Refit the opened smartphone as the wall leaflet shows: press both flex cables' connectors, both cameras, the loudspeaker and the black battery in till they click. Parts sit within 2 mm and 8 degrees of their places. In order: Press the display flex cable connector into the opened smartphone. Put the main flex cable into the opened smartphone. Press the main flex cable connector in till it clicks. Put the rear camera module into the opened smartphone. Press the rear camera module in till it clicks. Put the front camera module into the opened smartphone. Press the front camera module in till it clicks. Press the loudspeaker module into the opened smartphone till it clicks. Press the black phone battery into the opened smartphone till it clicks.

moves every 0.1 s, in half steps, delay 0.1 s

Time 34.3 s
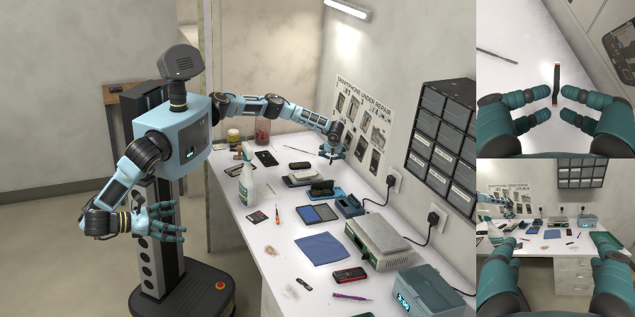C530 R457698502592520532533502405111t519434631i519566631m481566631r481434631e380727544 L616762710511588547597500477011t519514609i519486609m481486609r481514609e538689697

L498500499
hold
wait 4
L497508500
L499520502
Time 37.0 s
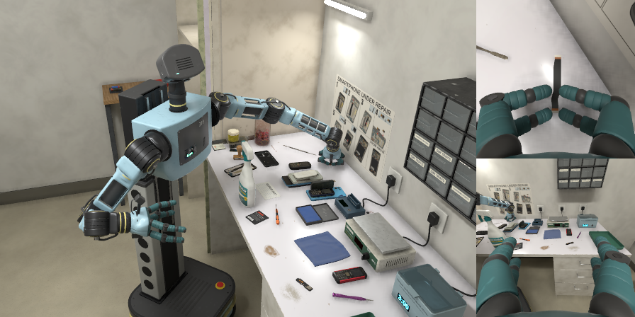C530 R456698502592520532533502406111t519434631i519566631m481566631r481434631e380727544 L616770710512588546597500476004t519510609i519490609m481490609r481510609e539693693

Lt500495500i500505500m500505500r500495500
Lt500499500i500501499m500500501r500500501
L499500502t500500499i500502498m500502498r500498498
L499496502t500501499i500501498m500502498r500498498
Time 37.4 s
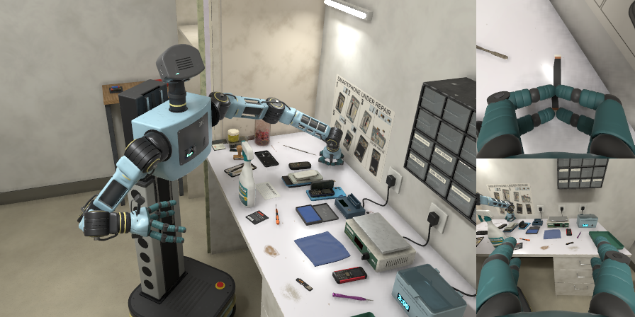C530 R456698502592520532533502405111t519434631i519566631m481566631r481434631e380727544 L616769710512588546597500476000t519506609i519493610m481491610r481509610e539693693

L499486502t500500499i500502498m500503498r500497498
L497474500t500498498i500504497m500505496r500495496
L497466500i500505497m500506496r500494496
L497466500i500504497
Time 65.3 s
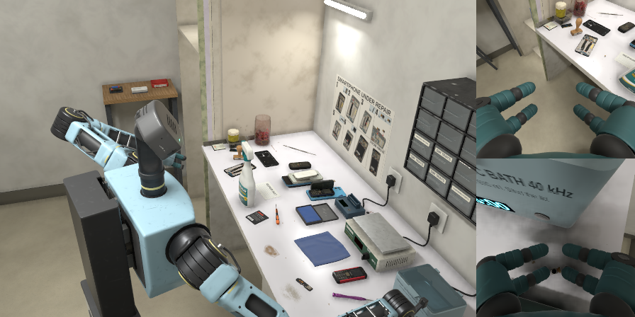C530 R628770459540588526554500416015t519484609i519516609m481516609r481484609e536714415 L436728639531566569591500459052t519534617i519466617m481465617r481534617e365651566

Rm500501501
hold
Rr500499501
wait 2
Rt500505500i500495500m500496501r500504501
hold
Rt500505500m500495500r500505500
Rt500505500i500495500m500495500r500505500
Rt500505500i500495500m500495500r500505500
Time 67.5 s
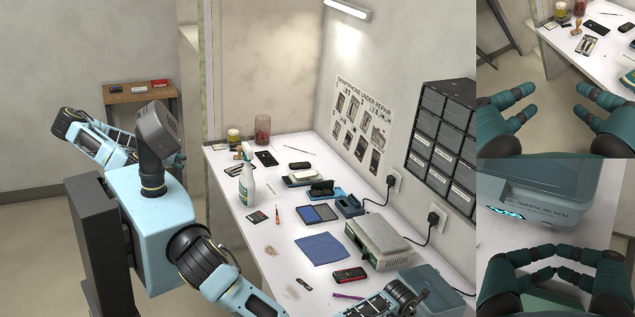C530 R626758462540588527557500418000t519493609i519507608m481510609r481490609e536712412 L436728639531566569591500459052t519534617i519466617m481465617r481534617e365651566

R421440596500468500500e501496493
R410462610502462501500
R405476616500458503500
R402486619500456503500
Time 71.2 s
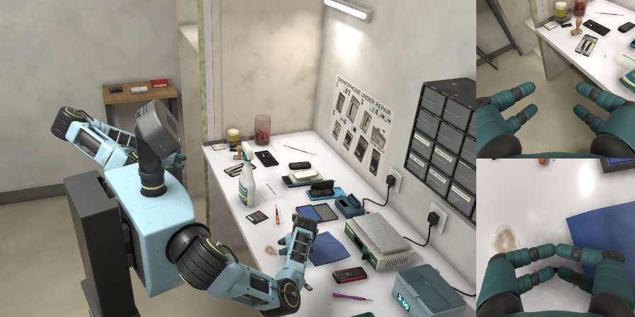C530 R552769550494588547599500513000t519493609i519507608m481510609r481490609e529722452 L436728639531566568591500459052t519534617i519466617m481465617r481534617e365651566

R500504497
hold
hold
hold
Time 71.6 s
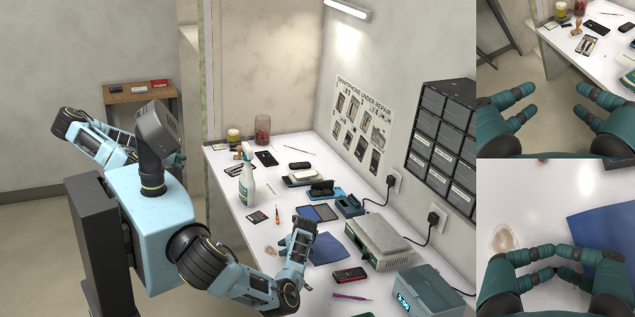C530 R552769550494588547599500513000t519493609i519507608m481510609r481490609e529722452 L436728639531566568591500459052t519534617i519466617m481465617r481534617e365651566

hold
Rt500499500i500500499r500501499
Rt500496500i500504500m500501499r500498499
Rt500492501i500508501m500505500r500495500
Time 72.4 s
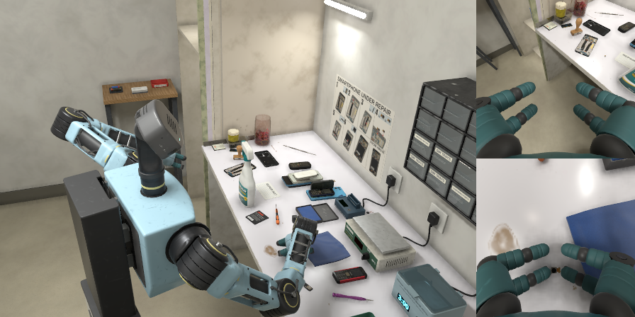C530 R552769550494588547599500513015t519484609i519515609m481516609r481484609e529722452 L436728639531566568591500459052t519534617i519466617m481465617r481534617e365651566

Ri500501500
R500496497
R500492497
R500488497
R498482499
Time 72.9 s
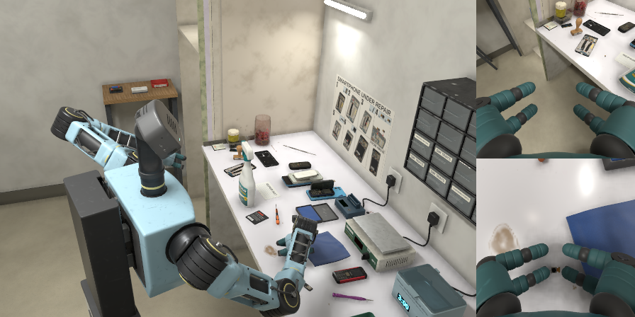C530 R552769550494588547599500513016t519484609i519516609m481516609r481484609e529722452 L436728639531566568591500459052t519534617i519466617m481465617r481534617e365651566

R498482499
hold
hold
hold
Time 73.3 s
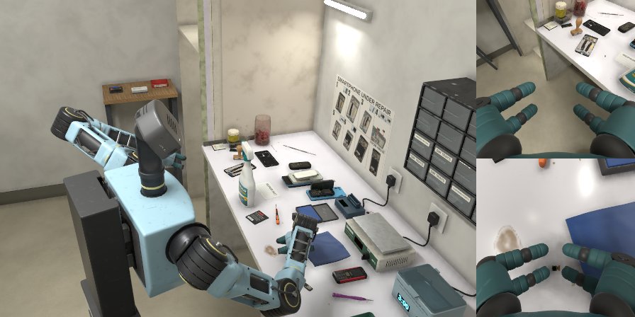C530 R552767550494588547599500512016t519484609i519516609m481516609r481484609e529722452 L436728639531566568591500459052t519534617i519466617m481465617r481534617e365651566

hold
R500484497t500501499i500499499m500499499r500501499
R500464497500502500500t500503499i500496498m500496498r500504498
R501432498502512501500t500501500i500499500m500499500r500501500e517486495
R504412498503524500500t500502499i500497499m500497499r500503499
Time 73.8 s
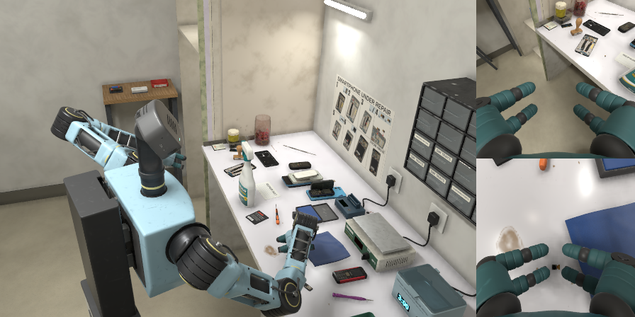C530 R552764550494588548599500512014t519485608i519515608m481515608r481485608e530722452 L436728639531566568591500459052t519534617i519466617m481465617r481534617e365651566

R505416497506548499500t500502501i500498501m500498501r500502501
R509436495508572499500t500501500i500498500m500499500r500502500
R511460493511588499500t500502501i500499501m500499501r500501501
R511474493512596497500t500501499i500498499m500498499r500502499
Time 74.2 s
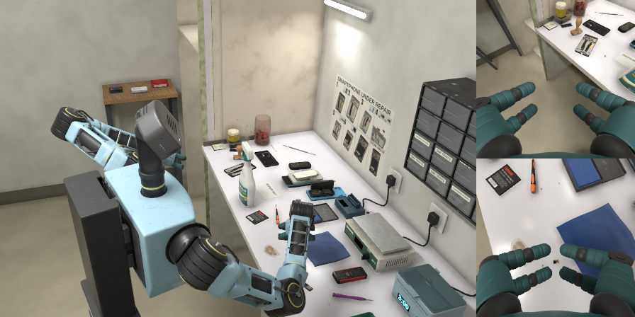C530 R554751550506587550599500488009t519487609i519513608m481513608r481488608e532721450 L436728639531566568591500459052t519534617i519466617m481465617r481534617e365651566

R510486490512598494500t500500501i500500501m500500501r500500501
R509494489510598490500t500500501m500500501
R507500488509598489500t500500501e462516544
R506506487507598488500e462508554
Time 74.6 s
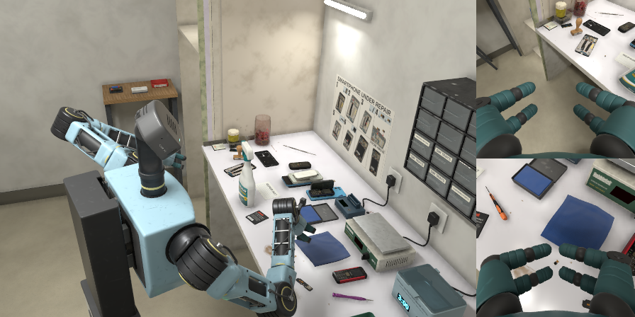C530 R556748548535583543577500436008t519487609i519512609m481512609r481488609e526725452 L436728639531566568591500459052t519534617i519466617m481465617r481534617e365651566

R503518487506596487500e459502562
R500530487504590488500e446506567
R499548489503570490500e434514557
R497564490501548493500e432520540
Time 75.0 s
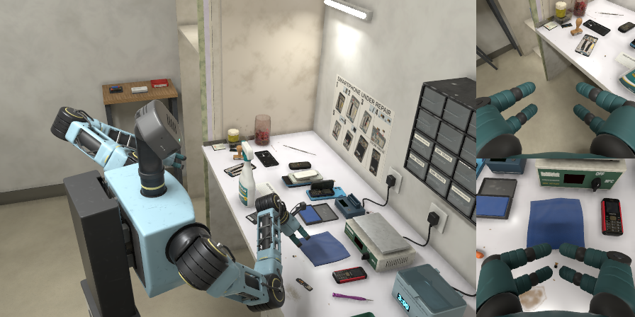C530 R558750546559579519531500405008t519488610i519512609m481512609r481488609e519726461 L436728639531566569591500459052t519534617i519466617m481465617r481534617e365651566

R496562492e450516521
R497548495
R497528498498502499500
hold
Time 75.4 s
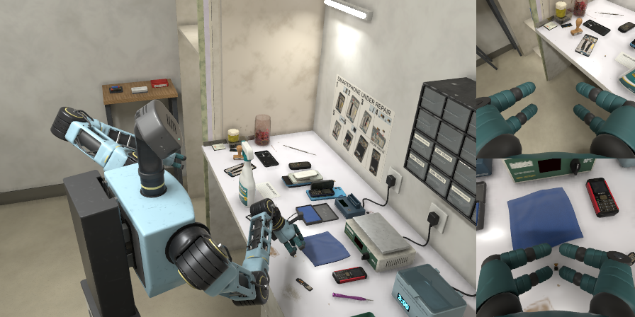C530 R558759545564577507510500401008t519488610i519512609m481512609r481488609e510729466 L436728639531566568591500459052t519534617i519466617m481465617r481534617e365651566

hold
hold
hold
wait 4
R500510497
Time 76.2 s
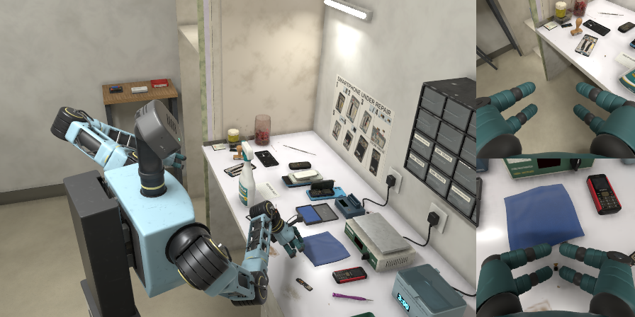C530 R558761545564577506510500400008t519488610i519512609m481512609r481488609e510729467 L436728639531566568591500459052t519534617i519466617m481465617r481534617e365651566

R500520497500498500500
R498526496
R500526497
R500522497503498500500
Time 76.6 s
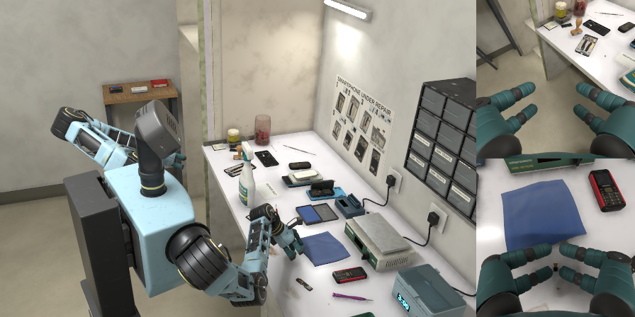C530 R558765545564577506511499401008t519488610i519512609m481512609r481488609e509730466 L436728639531566568591500459052t519534617i519466617m481465617r481534617e365651566

R500518497
R500512497
R500508497500500500500
R500506497
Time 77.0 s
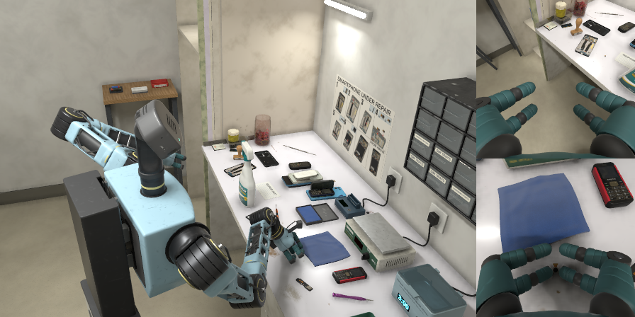C530 R558768545564577507511500401008t519488610i519512609m481512609r481488609e509731465 L436728639531566568591500459052t519534617i519466617m481465617r481534617e365651566

hold
R500502497
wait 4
Rt500505500i500495500m500495500r500505500
hold
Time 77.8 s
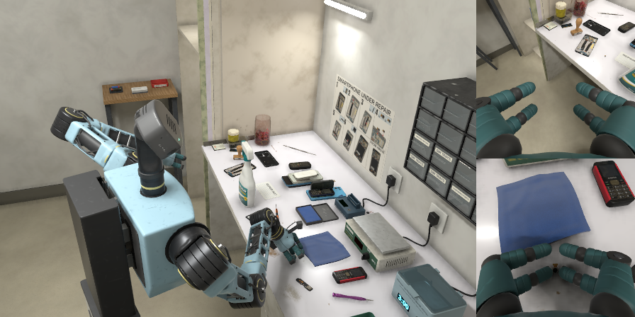C530 R558768544564577507511500401007t519488610i519512609m481512609r481488609e508731465 L436728639531566568591500459052t519534617i519466617m481465617r481534617e365651566

Rt500505500i500495500m500495500r500505500
Rt500505499i500495499m500495500r500505500
R500498497t500501499i500498499m500499499r500501499
R500494497t500502498i500496497m500497497r500503497
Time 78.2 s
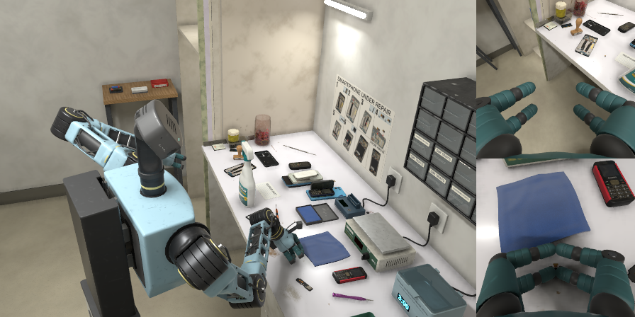C530 R558768544564577507511500401000t519494609i519507609m481508609r481492610e508731465 L436728639531566568591500459052t519534617i519466617m481465617r481534617e365651566

R500486497t500500499i500498498m500498498r500502498
R500474497t500501499
R500458497i500499499
R500442497
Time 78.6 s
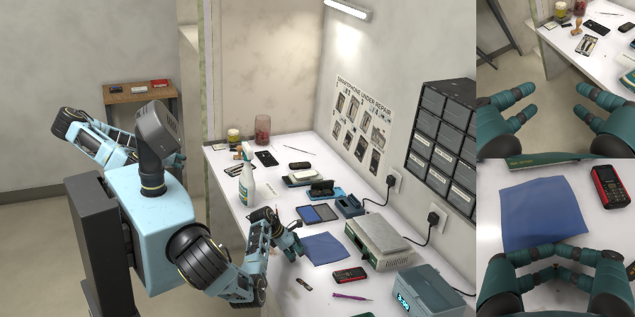C530 R558766544564577507511500401000t519493609i519506609m481508609r481492609e509731465 L436728639531566568591500459052t519534617i519466617m481465617r481534617e365651566

R502418488500498500500e518492499
R507394472500492500500e513500490
R516390441500482500500e514512463
R524408409500472500500e519524425
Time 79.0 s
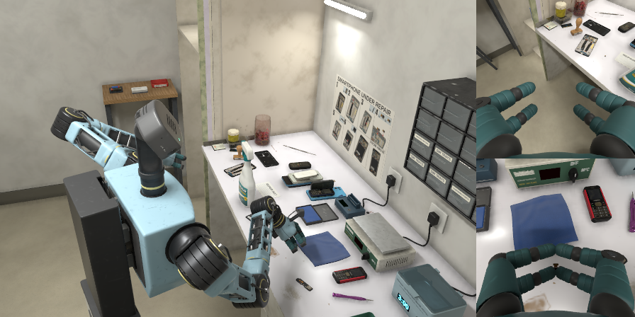C530 R559749541563577511516501401000t519493609i519507609m481508609r481492609e511731463 L436728639531566568591500459052t519534617i519466617m481465617r481534617e365651566

R532436382498462499500e526528390
R535460369498458499500e526526368
R536474365498456499500e519516354
R534484364498456499500e511506345
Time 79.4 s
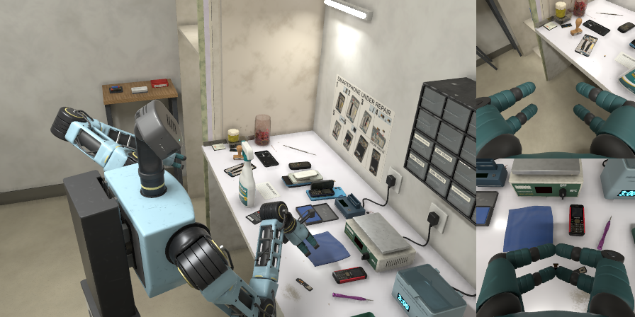C530 R564740520559577525539501408000t519493609i519507609m481508609r481492609e515735442 L436728639531566568591500459052t519534617i519466617m481465617r481534617e365651566

R533490362500454500500e502492340
R531494361500454500500e493480339
R530494366500454500500e484466344
R530496373498456499500
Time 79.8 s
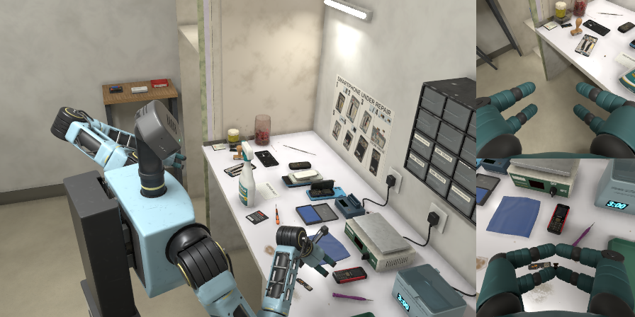C530 R569739500552576539559501419000t519493609i519507609m481508609r481493609e515734421 L436728639531566568591499459052t519534617i519466617m481465617r481534617e365651566

R525496395498462499500
R517496421500474500500
R510496452500484500500
hold
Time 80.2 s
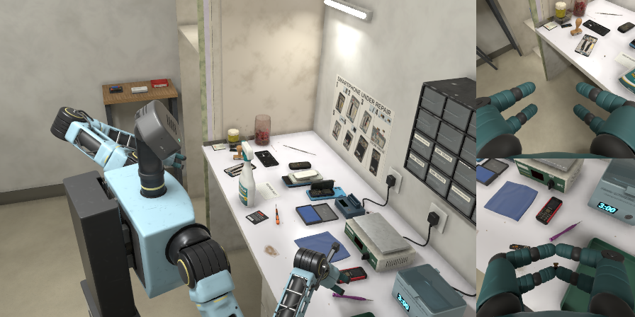C530 R573738484543576549575500434000t519493609i519507609m481508609r481493609e511728400 L436728639531566569591500459052t519534617i519466617m481465617r481534617e365651566

hold
hold
hold
B501503503
B502513511
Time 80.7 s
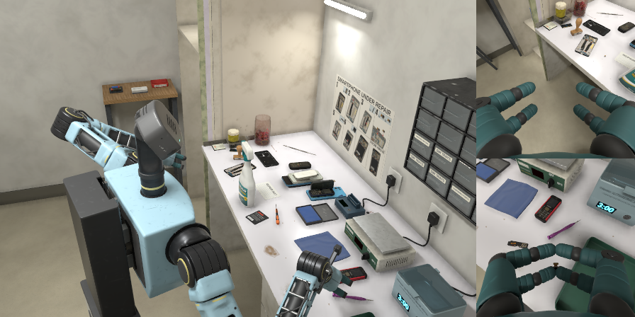C530 R573738482542576549576500435000t519493609i519507609m481508609r481493609e510726398 L436728639531566569591500459052t519534617i519466617m481465617r481534617e364651566

B504527522
B506540533
B508550541
B509557547
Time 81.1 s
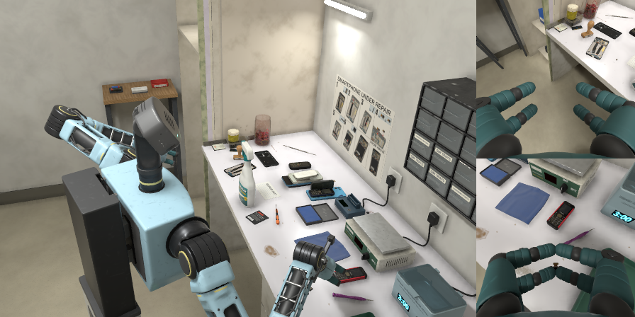C530 R568738503538576552581500441000t519493609i519507609m481508609r481492609e511727419 L420728649526566571594500466052t519534617i519466617m481465617r481534617e351651574

B509560549
B508558548
B507552543
B506542535
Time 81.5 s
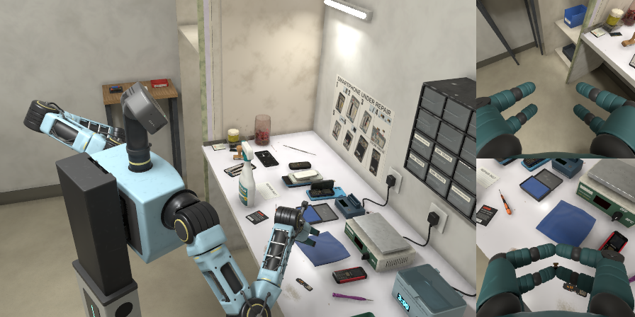C530 R555738539531577556587500451000t519493609i519507609m481508609r481492609e509726444 L390729667517566573597500478052t519534617i519466617m481465617r481534617e334651581

B505530525
B503516514
B504506506
B511501506
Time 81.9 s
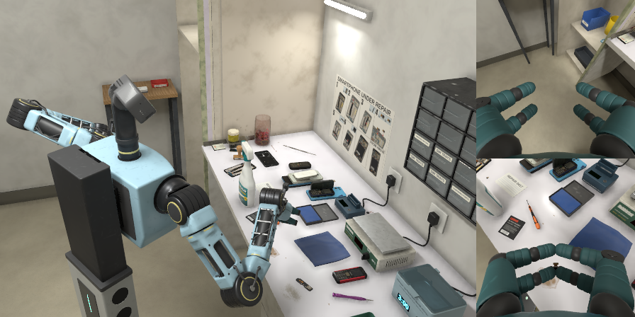C530 R543738561527577558591500458000t519493609i519507609m481508609r481492609e505726462 L369729675512566574599499485052t519534617i519466617m481465617r481534617e320651585

R502500497 B522502511
B533504517
B543507523
B551509527
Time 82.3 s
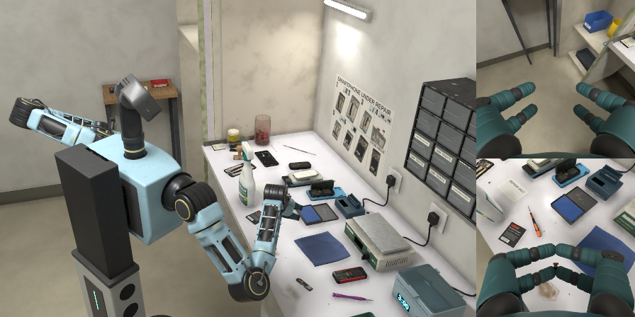C530 R547738570525576560592500461000t519493609i519507609m481508609r481492609e512726471 L369728678509566575599500488052t519534617i519466617m481465617r481534617e323651589

B557510531
B561510533
B563510534
B563510534
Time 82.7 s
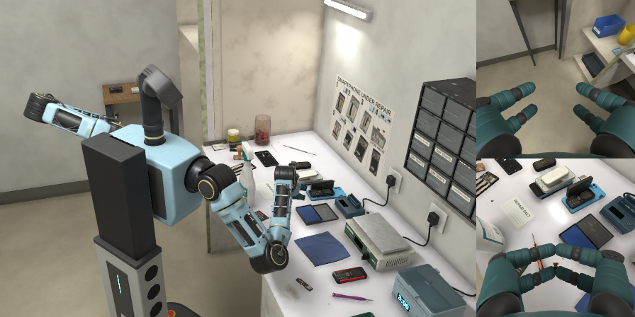C530 R555738602520576561595500469000t519493609i519507609m481508609r481492609e528726500 L368728694503566575600500497052t519534617i519466617m481465617r481534617e330651600

B561510533
B557509531
B551508527
B543507523
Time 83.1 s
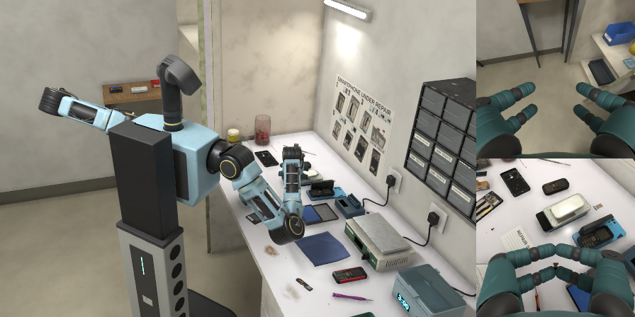C530 R560738637514577563598500478000t519493609i519507609m481508609r481492609e543726532 L366728711495566575600500506052t519534617i519466617m481465617r481534617e336651614

B534505518
B523503512
B511502506
hold
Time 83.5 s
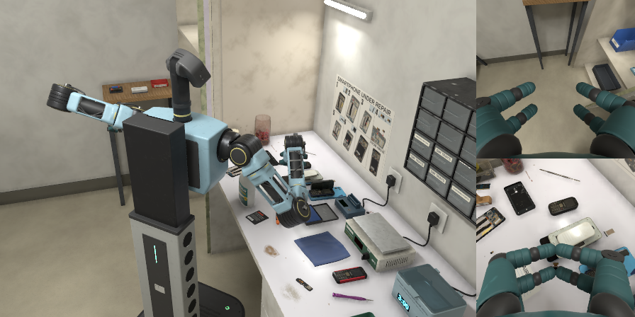C530 R562738657511577563599500483000t519493609i519507609m481508609r481492609e550726551 L363729721491566574599500512052t519534617i519466617m481465617r481534617e339650621

hold
hold
hold
hold
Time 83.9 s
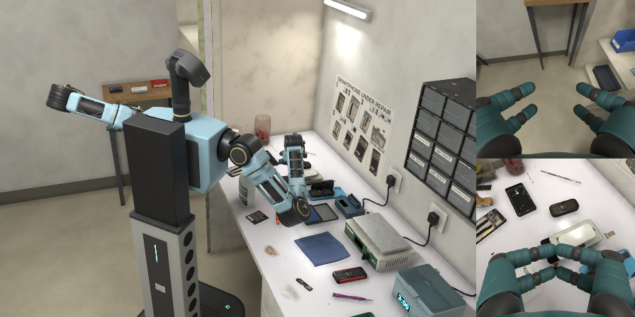C530 R561738657511576564599500484000t519493609i519507609m481508609r481492609e551726552 L362728720491566575599499512052t519534617i519466617m481465617r481534617e339651622

hold
hold
R489498507500496500500
R478500521500492500500
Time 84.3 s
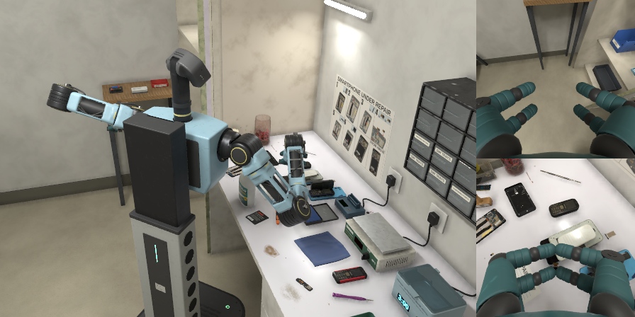C530 R561738658511577564599500484000t519493609i519507609m481508609r481492609e551726553 L363728721491566575599500512052t519534617i519466617m481465617r481534617e339651622

R458500543500480500500
R437500563500470500500
R421500580500462500500
R411500590502458501500
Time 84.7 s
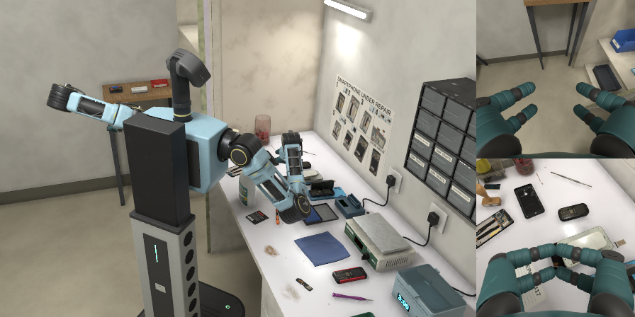C530 R555738664505577564600500493000t519493609i519507609m481508609r481492609e552727559 L363728721491566575599500512052t519534617i519466617m481465617r481534617e339651622

R404502595502456501500
R401504595502454501500
R401506595503454500500
R402508594503454500500
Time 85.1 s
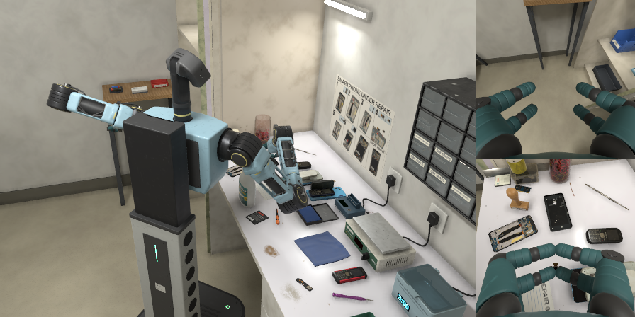C530 R539739680488577563598500518000t519493609i519507609m481508609r481492609e551729576 L363728721491566575599500512052t519534617i519466617m481465617r481534617e339651622

R406514592502456501500
R411522585502456501500
R422536576502460501500
R432550563503466500500
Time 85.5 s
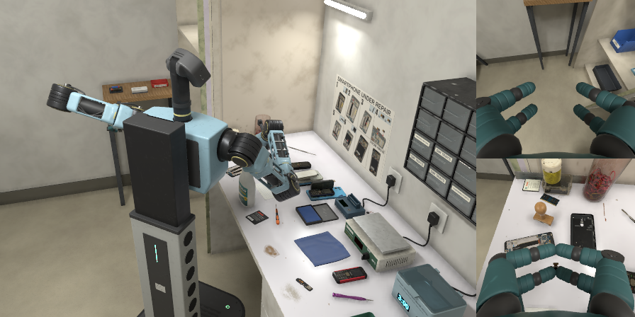C530 R523742696472577558590500543000t519493609i519507609m481508609r481492609e546727594 L363728721491566575599500512052t519534617i519466617m481465617r481534617e339651622

R452566544503476500500
R469576526503484500500
R486572512
R493562502
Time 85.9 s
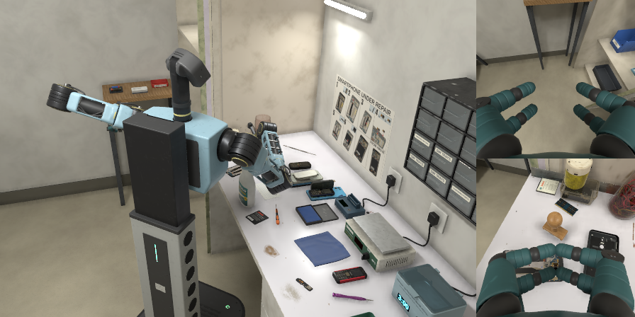C530 R513752706463577553582500558000t519493609i519507609m481508609r481492609e540727602 L363728721491566575599500512052t519534617i519466617m481465617r481534617e339651622

R498544499
R500528497
R501514498
hold
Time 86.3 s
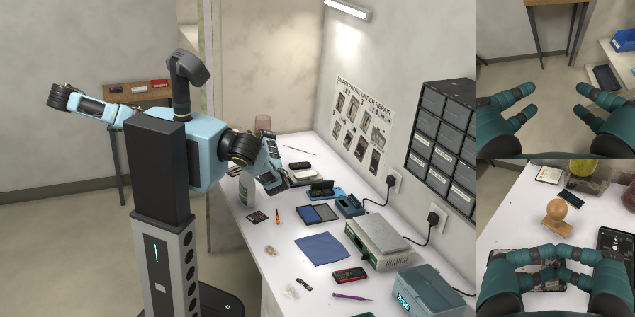C530 R512761706462576552581500559000t519493609i519507609m481508609r481492609e538728602 L363728721491566575599500512052t519534617i519466617m481465617r481534617e339651622

hold
hold
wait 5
R501508496
R501516496
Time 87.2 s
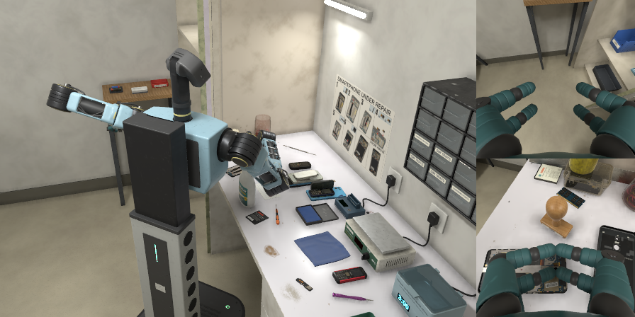C530 R512762706462576553581499559000t519493609i519507609m481508609r481492609e538728601 L363728721491566575599500512052t519534617i519466617m481465617r481534617e339651622

R501520496
R500518497499500502500
R500516497
R500514497
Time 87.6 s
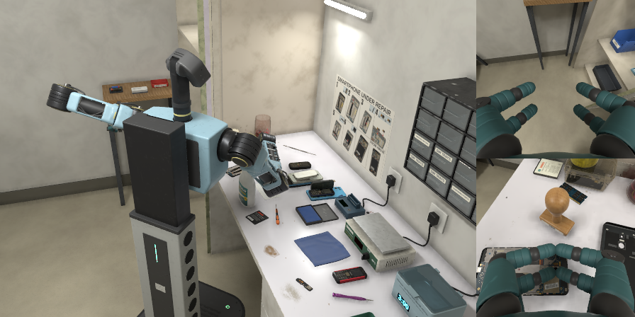C530 R512765706462576552581500559000t519493609i519507609m481508609r481492609e537729601 L363728721491566575599500512052t519534617i519466617m481465617r481534617e339651622

R500510497
R500506497
hold
hold
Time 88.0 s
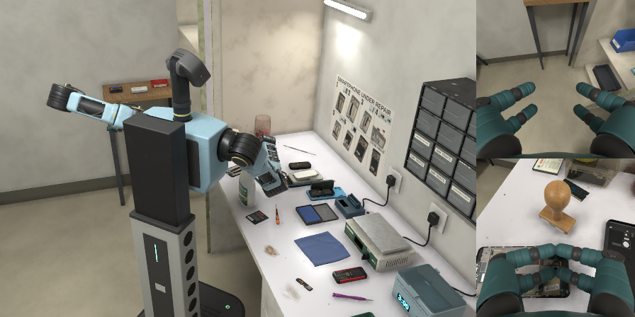C530 R512767706462576552581500559000t519493609i519507609m481508609r481492609e537729601 L363728721491566575599500512052t519534617i519466617m481465617r481534617e339651622

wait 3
Ri500499499m500499499r500501499
Rt500499500i500501500m500500499r500500499
Rt500497500i500503500m500502500r500498500
Rt500496500i500504500m500503500r500497500
Ri500503500
hold
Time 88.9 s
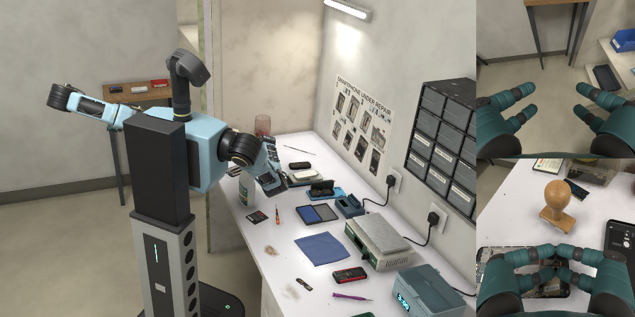C530 R512767706462576552581500559001t519491609i519509609m481509609r481491609e537729601 L363728721491566575599500512052t519534617i519466617m481465617r481534617e339651622

R501496498
R501494498
R500490500
R500488500
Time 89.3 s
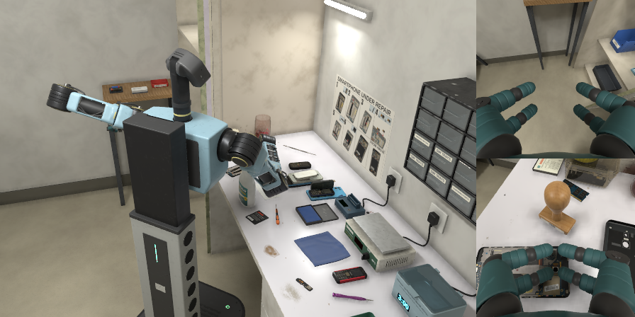C530 R512766706462576552581500559005t519489609i519511609m481511609r481490609e537729601 L363728721491566575599500512052t519534617i519466617m481465617r481534617e339651622

R497490500
hold
R498496499
hold
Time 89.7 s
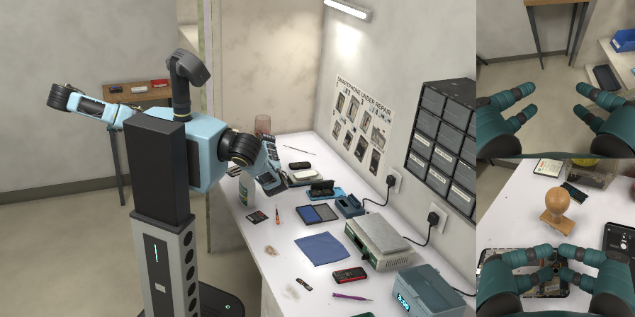C530 R511765707462576552581500559005t519489609i519511609m481511609r481489609e537729602 L363728721491566575599500512052t519534617i519466617m481465617r481534617e339651622

hold
hold
Rt500505500i500495500m500495500r500505500
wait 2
Rt500501500i500499500m500499500r500501500
R501500498t500502499i500497498m500497498r500503498
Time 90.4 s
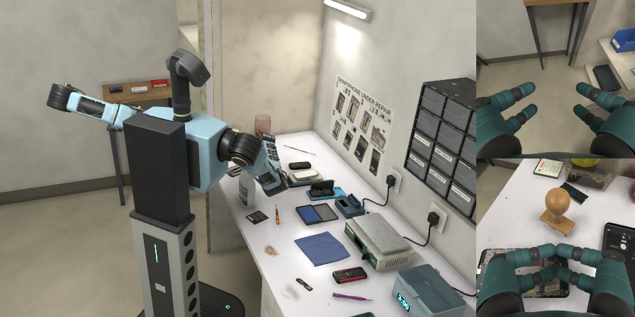C530 R511765707462576552581500559000t519493609i519507609m481507609r481493609e537729602 L363728721491566575599500512052t519534617i519466617m481465617r481534617e339651622

R501504498
R501506498
R500506497
R500506497
hold
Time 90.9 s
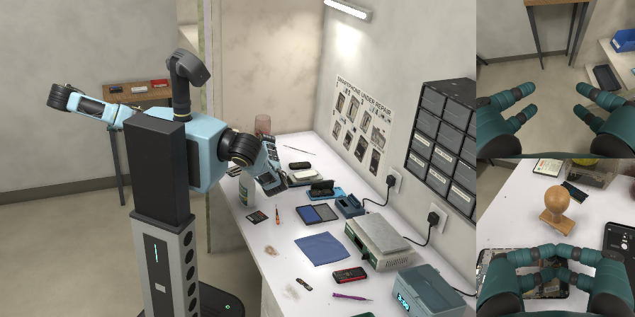C530 R511766707462576552581500559000t519494609i519507609m481506609r481494609e536729602 L363728721491566575599500512052t519534617i519466617m481465617r481534617e339651622

R501504498
hold
R502502497
Rr500502499
Rt500501499m500498499
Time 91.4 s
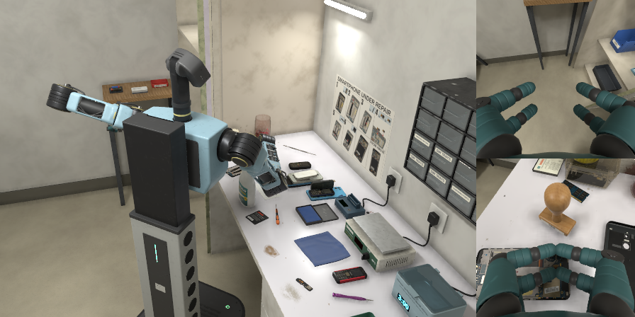C530 R511767707462576552581500559000t519494609i519507609m481506609r481494608e536729602 L363728721491566575599500512052t519534617i519466617m481465617r481534617e339651622

hold
R500502497r500501499
Ri500498498
hold
Rm500499499
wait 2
R500488497t500500499 L515500497500504500500t500489492i500511492m500511492r500489492
